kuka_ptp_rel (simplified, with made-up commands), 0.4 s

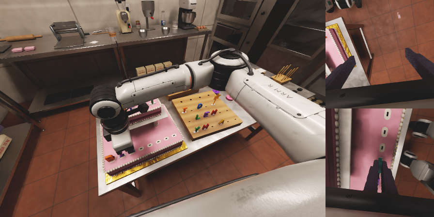R joints 90 4 -96 99 89 -84 -3, 351 59 120, 0 1 -100, -99 -15 0, 8. L joints 119 74 -93 102 103 -112 30, 392 412 320, 0 1 -100, 0 100 1, 128. Torso joints 388. Base. Head -15 48. Camera 146 -20 555, 65 -17 -74, -26 -97 0

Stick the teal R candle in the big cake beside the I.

R: PTP_REL {A1 -0.07, A2 -0.04, A3 -0.06, A4 -0.03, A5 -0.07, A6 0.04, A7 0.03}
R: GRIP(29.9)
